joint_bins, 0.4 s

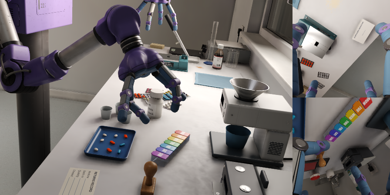R joints 29 19 100 42 -115 51, 720 -435 133, 56 -25 -79, 78 -19 60, 78, tips 0 -49 179, 146 0 157, 0 48 179, -146 0 157. L joints -7 132 121 -77 75 -85, 444 406 231, 0 0 -100, 0 -100 0, 195, tips 0 110 179, 110 0 179, 0 -110 179, -110 0 179. Camera 901 -1203 478, -26 90 -36, 95 31 9

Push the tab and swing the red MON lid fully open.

171 90 70 136 59 166 102 128 128 128 128 128 128 128 128 128 128 128 128 128 128 128 128 128 128 255 128 128 128 128 128 128 128 128 128 128 128 128
